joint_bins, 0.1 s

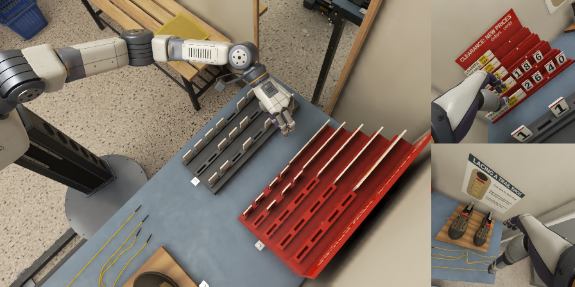R joints 125 18 -83 94 -91 97 -104, 497 6 506, 0 0 -100, 100 0 0, 96, tips 15 -12 123, 21 106 124, 4 106 125, -13 107 122, -28 104 102. L joints -20 55 44 73 97 -50 -52, 433 715 134, 41 1 -91, -91 -3 -41, 20, tips 16 -44 123, 21 -83 128, 4 -76 125, -9 -33 67, -20 -33 62. Torso joints 722. Base. Camera 713 439 990, -37 10 -92, 55 82 -13

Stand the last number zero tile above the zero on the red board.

128 128 128 128 128 128 128 255 128 128 128 128 128 128 128 128 128 128 128 128 128 128 128 130 129 135 112 133 119 112 54 128 128 128 128 128 128 128 128 128 128 128 128 128 128 128 128 128 128 128
